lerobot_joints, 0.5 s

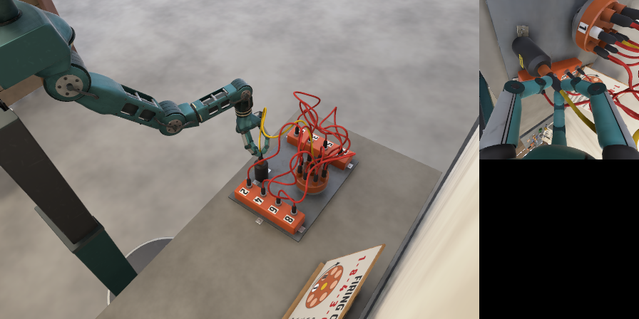R joints 17 33 62 -5 -94 91, 502 -249 157, -22 -67 -71, -22 -67 70, 14, tips 0 -22 152, 10 6 149, -10 6 149. Torso joints 839. Base. Camera -142 -846 1180, 43 47 -77, 67 -73 -8
{"j1.pos": 17.3, "j2.pos": 32.8, "j3.pos": 61.6, "j4.pos": -4.7, "j5.pos": -94.4, "j6.pos": 90.6, "grip.pos": 9, "thumb_x.pos": 0.0, "thumb_y.pos": -22.0, "thumb_z.pos": 152.0, "index_x.pos": 10.5, "index_y.pos": 6.0, "index_z.pos": 148.6, "middle_x.pos": -9.8, "middle_y.pos": 5.6, "middle_z.pos": 148.7, "t1.pos": 839.0, "forward.pos": 0.0, "left.pos": 0.0, "turn_left.pos": 0.0}

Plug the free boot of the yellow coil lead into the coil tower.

{"j1.pos": 17.3, "j2.pos": 32.9, "j3.pos": 61.4, "j4.pos": -5.2, "j5.pos": -94.3, "j6.pos": 90.7, "grip.pos": 24, "thumb_x.pos": 0.0, "thumb_y.pos": -23.3, "thumb_z.pos": 152.2, "index_x.pos": 24.9, "index_y.pos": 14.3, "index_z.pos": 154.1, "middle_x.pos": -25.0, "middle_y.pos": 14.8, "middle_z.pos": 154.1, "t1.pos": 839.6, "forward.pos": 0.0, "left.pos": 0.0, "turn_left.pos": 0.0}
